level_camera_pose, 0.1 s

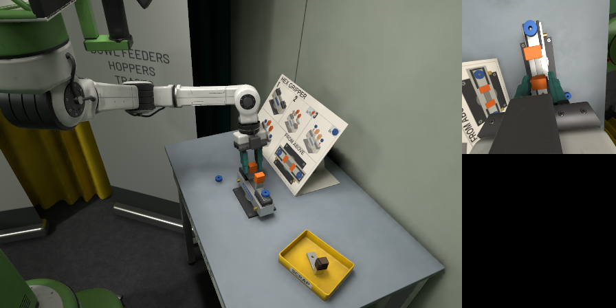R 75 633 755, 11 96 -26, -93 0 -37, 37. Base. Camera 760, 1 61 79, 100 -1 0
R519658439511596474407500463037 B500500500

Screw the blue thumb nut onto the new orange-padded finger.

R519657439511596474407500463042
